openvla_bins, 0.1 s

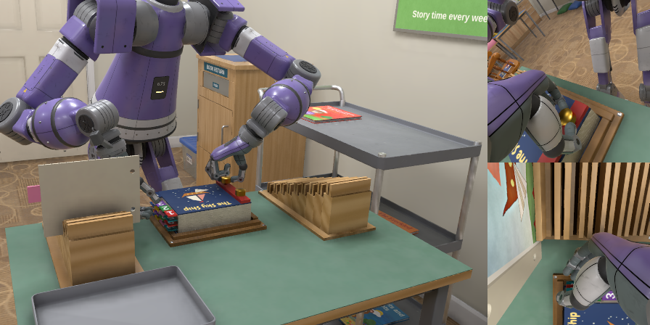R -208 97 1106, 84 54 7, -53 78 32, 27, tips 15 26 124, 21 68 125, 4 68 125, -12 69 122. L -48 55 1311, -4 95 32, 99 6 -8, 11, tips 18 -28 106, 18 -65 107, 7 -44 69, -10 -40 61. Base. Camera 538, 4 -95 -31

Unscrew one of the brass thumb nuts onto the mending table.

128 128 128 128 128 128 74 128 128 128 128 128 128 128 128 128 128 128 128 128 129 128 131 85 114 0 128 128 128 128 128 128 128 128 128 128 128 128 128 128 128
